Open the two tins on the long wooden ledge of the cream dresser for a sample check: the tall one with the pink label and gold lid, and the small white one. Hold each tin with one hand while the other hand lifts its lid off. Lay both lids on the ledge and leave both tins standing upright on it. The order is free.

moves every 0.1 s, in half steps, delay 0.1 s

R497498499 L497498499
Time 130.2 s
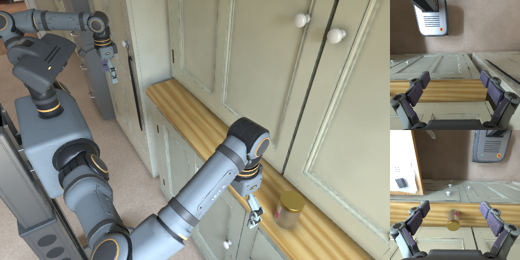C540 R526645348500600500447500585106e468624304 L411646508500600500448500585106e330590498

R497494499e500494500 L497494499
R497480499e500482500 L497482499e500482500
R497462499e500464500 L498464501e501466502
R496444500e493432499 L497444502e502446495
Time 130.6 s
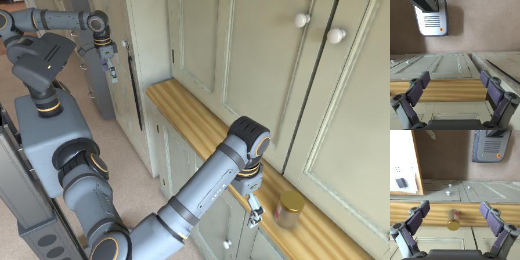C540 R526645348500600500447500585106e468623304 L411645508500600500448500585106e330589497

R496432500e485408502 L497434502e502432487
R496432500e487410501 L496434500e502432487
R497436499e492424502 L497438499e501438493
R498442501e498436501 L497442499e501442497
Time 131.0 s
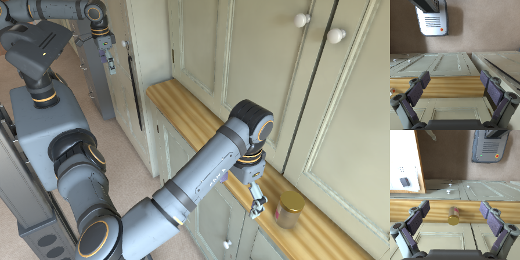C540 R526634348499600500447500585106e466611304 L411634508500600500448500585106e331580496

R498442501e500442500 L498444501e500444500
R498450501e509464500 L497450499e500450509
R497464499e518496499 L497464499e498466517
Re516508500
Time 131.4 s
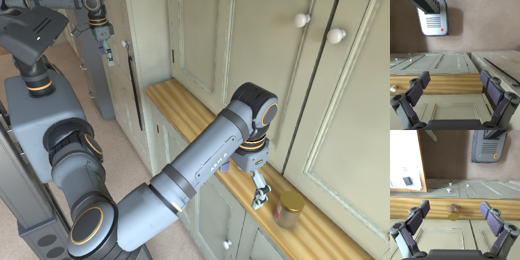C540 R526625348500600500447500585106e466601304 L411626508500600500448500585106e331570496

hold
hold
hold
L496498500
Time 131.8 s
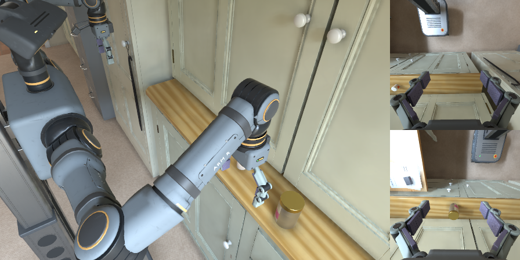C540 R526624348500600500447500585106e468603304 L411625508499600500448500585106e330568498

hold
R497500504502502499500 L498502501499502498500
R503512514505510502500 L509508504496508493500
R509526529510518501495 L522516506492514486495
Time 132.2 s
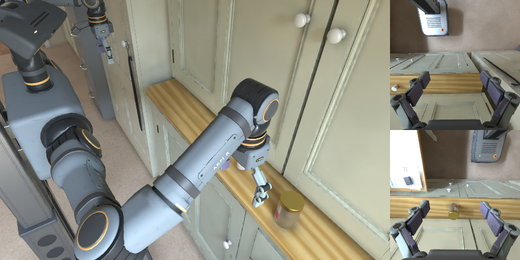C540 R526624348500600500448500585106e468603304 L411625508500600500448500585106e330569498

R514540545516530505500 L536526507489522476500
R516548558519536505493 L549534510486528471491
R514552563523540508500 L557538507487532468500
R512554562524542510497 L561538507487532468500
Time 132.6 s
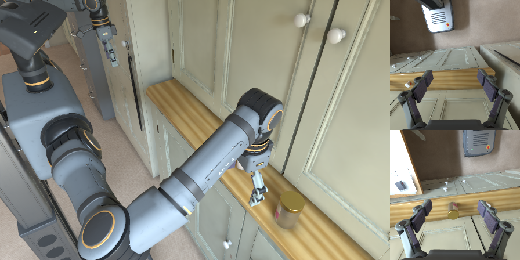C540 R529631355498600509462491592099e469604305 L417629509512599493460511591097e330581509

R511554560525544511500e519546505 L557534503491528471500e539658579
R511554558523544512497e517544506 L550528500493524474497e548652565
R509554557523542512500e517542509 L543524499496518480500e554642552
R507552558522542515500e516544507 L538522499495516482500e544600530
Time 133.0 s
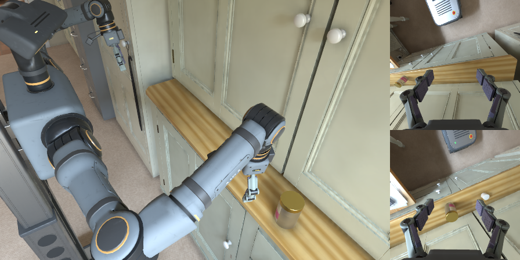C540 R531640365495597522486477596093e472610306 L427634510525595484477522595094e335605523

R507550558522542515500e507524505 L535520497496514484500e521548513
R507550558522542515495e504510503 L537522496495516482494e509522504
R509550557522542515500e504522503 L546526493493520479500e531572510
R506550556522542515497e507536505 L559530490493522474494e569632512
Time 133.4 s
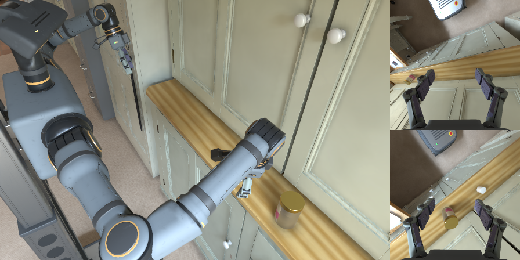C540 R533649375493593535511466593088e474614307 L433638509532592479488526596087e340617526

R507548558522542515500e507548508 L578538489490526469500e607676503
R508550560521542518497e506548506 L595544486490528466495e627688482
R507548558521542518500 L608548481490530465500
R506548556521542518500 L618550473491532464495
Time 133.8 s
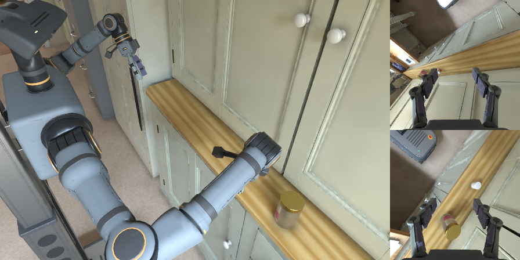C540 R534657384494588547536458583082e474621307 L446645508543584468507532594078e353640527

R505546554521542518497 L623550466492530465500
R504546553521540518495 L626550462493530467495
R504544553523540517500 L628548459493530472500
R504544553523540517497 L629546456494528473495
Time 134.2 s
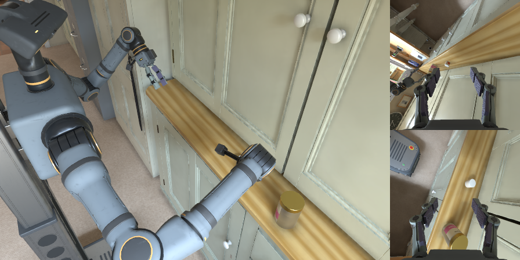C540 R536664392497582557555454569077e475629309 L464652504551575457527534590069e378666515

R506544552524542519500 L629546451496528477500
R505544550522542520500 L627544448500526479500
R504542548522540520497 L626542446504528482500
R503542546524540519496 L624542443506526483500
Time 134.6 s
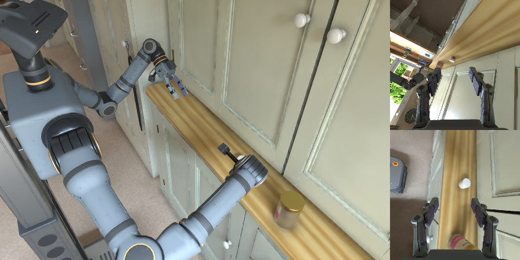C540 R537673402504574568576454546073e473637310 L487661496552566445547532582064e400674497

R503540546524540519500 L622542439508526486500
R502540545524540519500 L620542436511526487497
R500538541524540519500 L619540434511526487500
R501538538524538519500 L616540433514526488500
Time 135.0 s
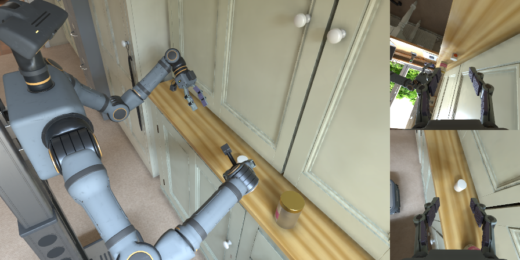C540 R538679408511566574587458525070e471647312 L505667487548564440560526576064e417670484

R500538537526538518500 L614540430517526486500
R500538537526538518500 L611540427522524486500
R498536533526538518500 L605540426524522485500
R499534530526538518500 L595536429525520484500
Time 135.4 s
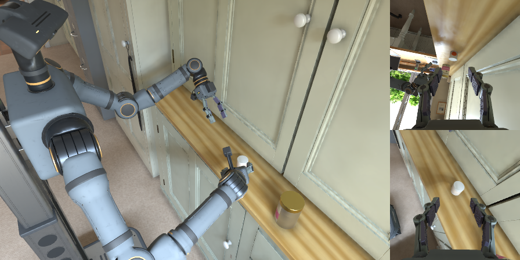C540 R539686415522556580594467497070e466657315 L527675474542566438574514566061e429661477

R498534529528538517500 L574528443523514487500
R495534528528538517500 L552518462519510489500
R494532526528538517500 L527510483
R493530524528536517500
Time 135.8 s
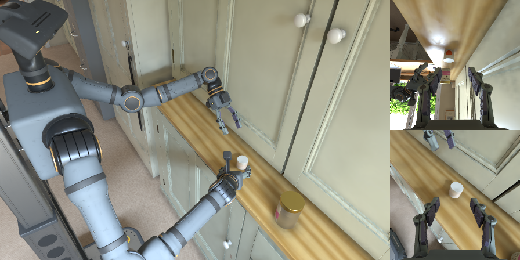C540 R539692420535546582594479472070e459666319 L539680464541570442581502559061e437650473

R494530522530536517500
R494528517529534516500
R495522512526530513500
R495516507519522510500
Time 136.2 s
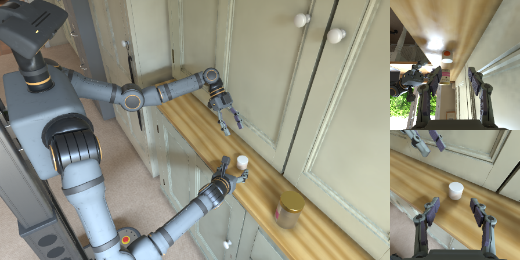C540 R539698423547537580588494452070e450675325 L540680464542571443581500559061e438648472

R496508505
R496504505
R497502502501502502500 L496498500
R497500502
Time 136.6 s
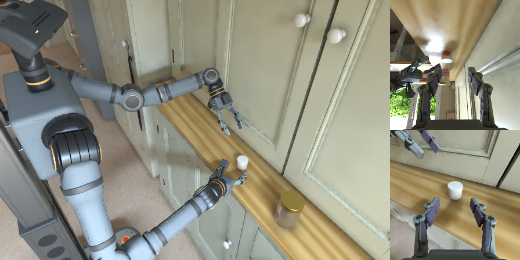C540 R538699424551534579584500446070e446679328 L540680464542571443580500559061e438648472

hold
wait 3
L496496500
R496494500 L493494499
R494494501 L491494500
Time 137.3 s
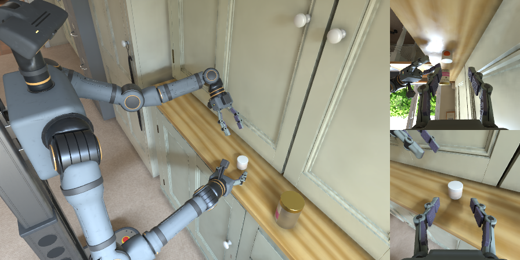C540 R538700424551534579584500445070e445679328 L540680464542571443580500559061e438648472

hold
R496496500
hold
hold
R510506517
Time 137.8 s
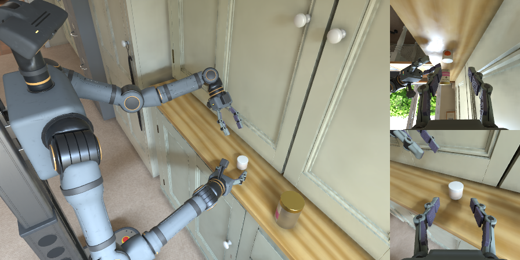C540 R538699424551534579584500445070e445679328 L539680464542571443580500559061e438649472

R523514533501502497496
R533520551
R535518558502502499493
R531514556500500500500
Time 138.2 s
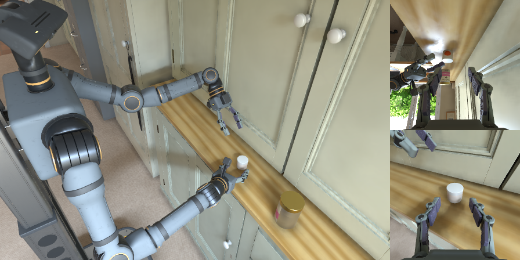C540 R542702429552533579583500445064e445683336 L539680464542571443580500559061e438649472

R526508547
R516502530
hold
R500498504
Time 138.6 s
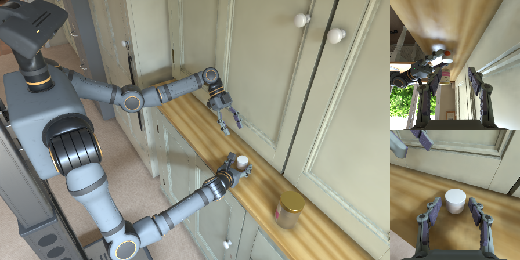C540 R546703437552533579583500445063e447687348 L539680464542571443580500560061e438649472

R497496502500500500467
hold
hold
R498498501
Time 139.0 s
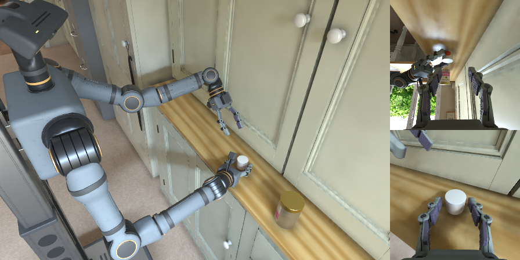C540 R547703437552533579583500445056e448687348 L539680464542571443580500559061e438649472

hold
hold
hold
hold
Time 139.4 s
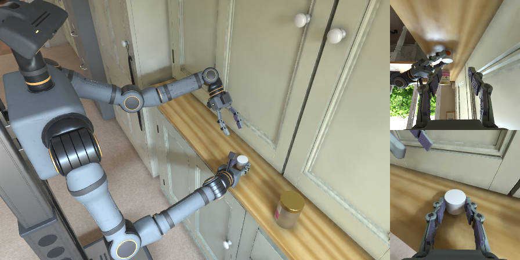C540 R547703437552533579583500445041e448687348 L539680464542571443580500559061e438649472

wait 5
R499500498
hold
hold
hold
R497478506499502498500 L498496501
R494460517499504498500
R484446545500510500500 L498494501
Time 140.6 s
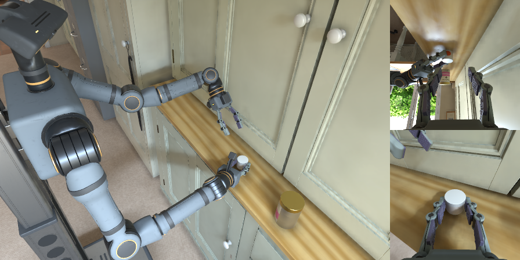C540 R547703437552533579583500445041e448687348 L539680464542571443580500559061e438649472

R476450573500516500500 L498492501
R472464593500520500500
R471478601500522500500
R475488587500520500500 L496496500
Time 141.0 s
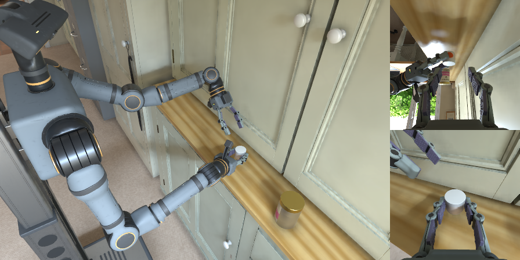C540 R544696446558533575579500439041e443690360 L540679464542571443580500559061e438648472

R479494564500516500500 L497496499
R485496538
R490496519
R495498507
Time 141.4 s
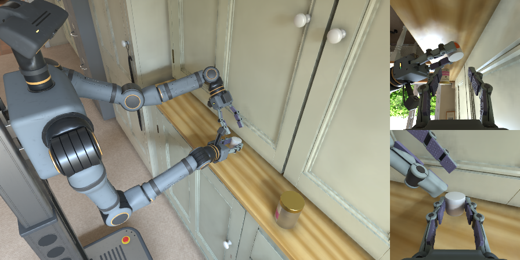C540 R541695458565533569573500431041e435690378 L540679464542571443580500559061e438648472

hold
hold
hold
R486502487506500494500
R475508475512500489500
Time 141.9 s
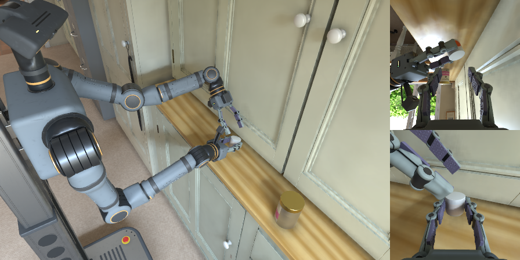C540 R541695459565533568573500431041e435690379 L540679464542571443580500559061e438648472

R460514461518500483500
R452516451522500478500
R453516453522500478500
R460514456520500482500
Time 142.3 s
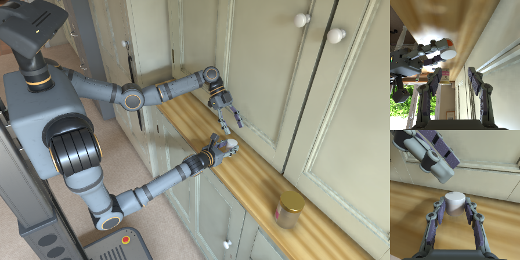C540 R536697455567523571573500431040e428691372 L540679464542571443580500559061e438648472

R473512467516502487500
R483512477510502490500
R489516488
R492518493
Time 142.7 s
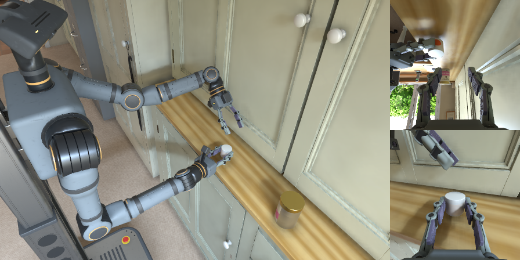C540 R531699449569510572573500431040e422691365 L540679464542571443580500559061e439647472

R494514497
R496508497
hold
hold
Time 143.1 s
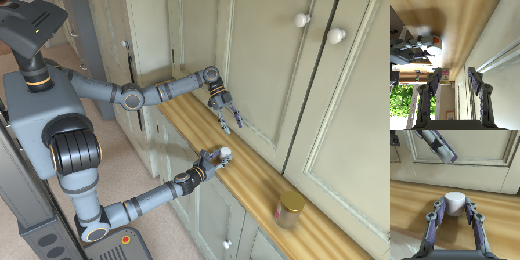C540 R530702448569508572572500431041e421691364 L540679464542571443580500559061e439647472

hold
hold
R497498502500500500517
hold
hold
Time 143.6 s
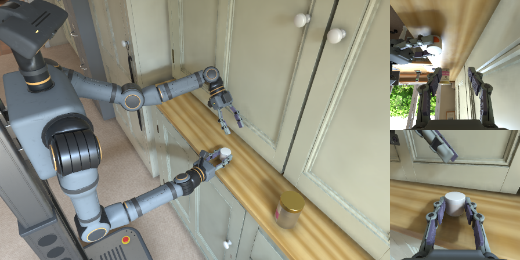C540 R530702448569508572572500431041e421691364 L540679464542571443580500559061e439647472

R497498499
hold
hold
R497498499498500501500
R498498501496500505500
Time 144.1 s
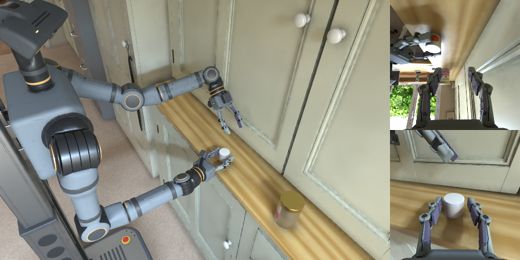C540 R530702448569508572572500431058e421691364 L540679464542571443580500559061e439647472

R497498502492498507500
R497498502488498511500
R498500501484500516500
R499502498478500519500
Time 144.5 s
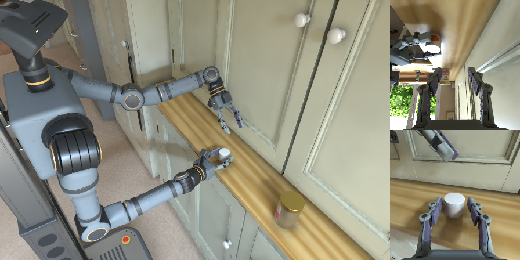C540 R530703448568512572573500431058e421691364 L540679464542571443580500559061e439647472

R499502498478502522500
R499502498480502518500
R499502498485502515500
R499500498
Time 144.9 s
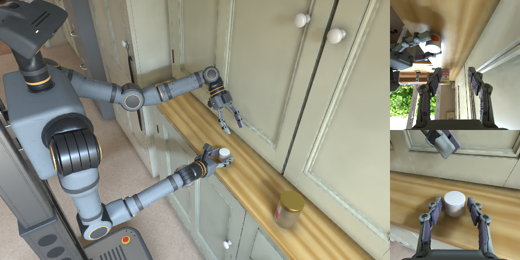C540 R530703448566528570573500431058e422691366 L540679464542571443580500559061e439647472

hold
hold
hold
R496498500499500498496
R495500498499498498472
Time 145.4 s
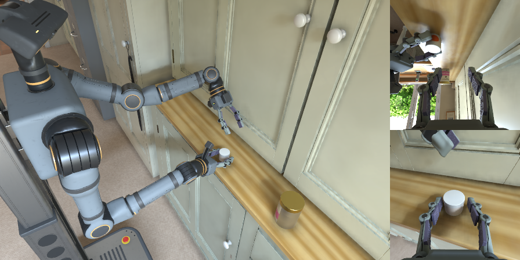C540 R530703448565533568572500431058e423691367 L540679464542571443580500559061e439647472

hold
R496500500
R496498500500500500500
hold
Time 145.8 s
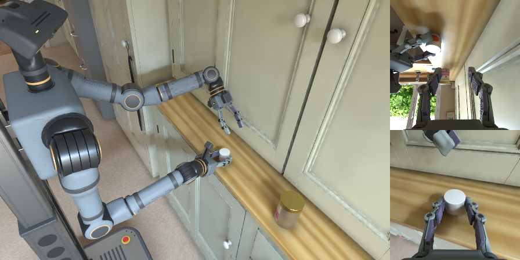C540 R530704448565533569573500432045e423691367 L540679464542571443580500559061e439647472

hold
R498498501
hold
hold
R504476507
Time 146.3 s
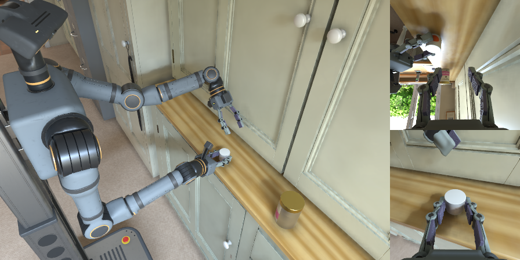C540 R529704448565533569573500431041e423691367 L540679464542571443580500559061e439647472

R513454516
R534442536
R551450554
R554468559
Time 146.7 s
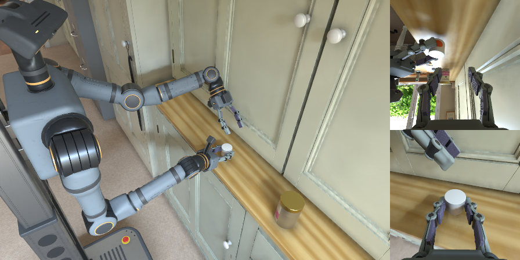C540 R533698451565533569573500431041e425691370 L540679464542571443580500559061e439647472

R545482553
R528492535
R514494517
hold
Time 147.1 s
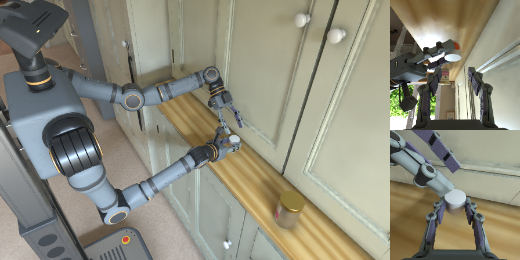C540 R540695459565534569573500431041e434690378 L540679464542571443580500560061e438648472

hold
hold
hold
L501518493
L503538485501500497496
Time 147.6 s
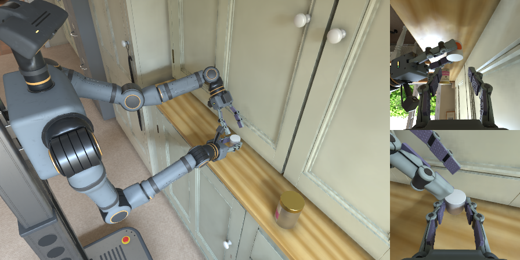C540 R541695459565533569573500431041e435690379 L540679464542571443580500559061e438648472

L504548482
L503546485
L502530492
hold
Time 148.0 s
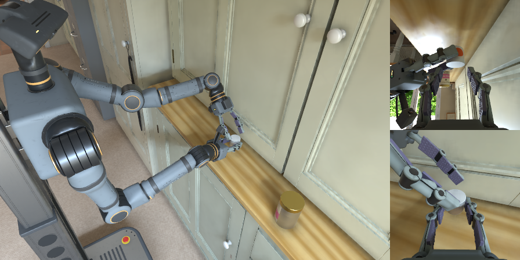C540 R541695459565533569573500431041e435690379 L541685462542570443581499559057e438648471

L497502499
L495498498500498500474
hold
L495498498
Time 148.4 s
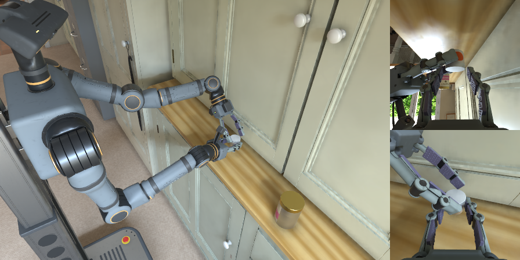C540 R541695459565533569573500431041e435690379 L542687461543570443580499560052e438648471

R498498501 L495498498
hold
hold
hold
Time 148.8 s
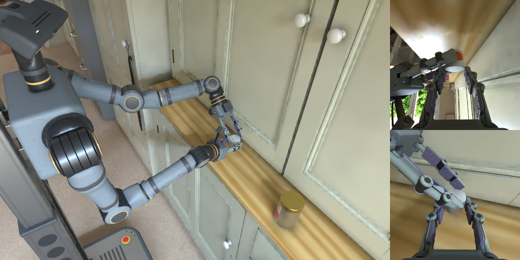C540 R540695459565533569573500432041e434690379 L542687461543570444580499560042e438648471

hold
L495490498
L495482498
L495474498
L495468498
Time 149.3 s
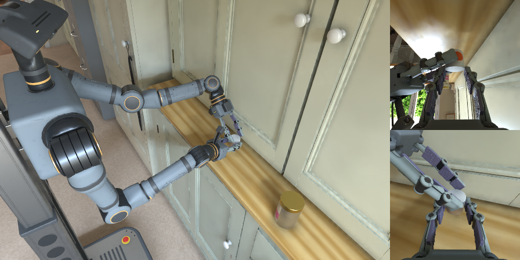C540 R540694459565533569573500432041e434690379 L542687461543571444580499560042e438648471

L495460498
L496460500
L497458499500502500500
L497460499
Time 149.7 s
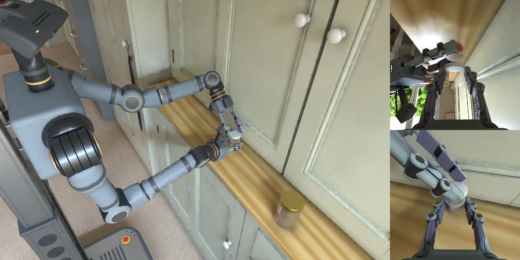C540 R541695459565533569573500431041e435690379 L541681461543570444580499560042e439648471

L495470498
hold
hold
hold
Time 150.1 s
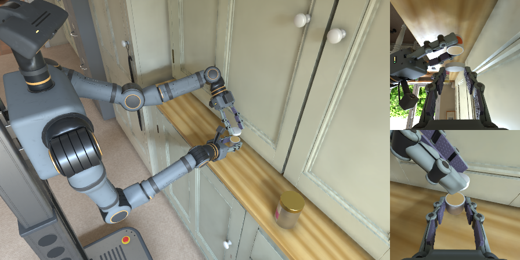C540 R541695459565533569573500431041e435690379 L541677461542571443580500560042e439647471

hold
R503498476500496500500 L481498520
R511498450500490500500 L466498542
R520498416500482500500 L445500570
R525500397500476500500 L433506585
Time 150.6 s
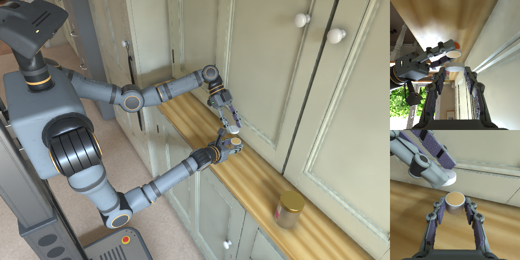C540 R542695455563533570575500434041e436691375 L539677465543571443580499560042e438649472

R526516399500476500500 L429526590498500501500
R522534412500480500500 L433552585
R514544442 L447582566
R508542468 L463604545
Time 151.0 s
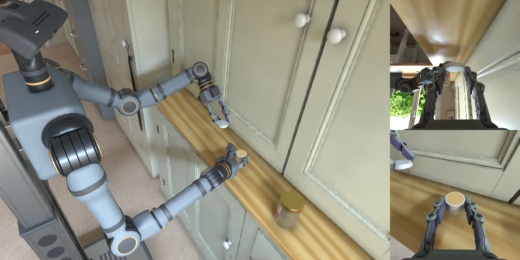C540 R545698441554534577582500443041e447688352 L530680477543570443580500560042e432657477

R500530488 L478610526
R498518497 L487602514
L492578507
L495554503
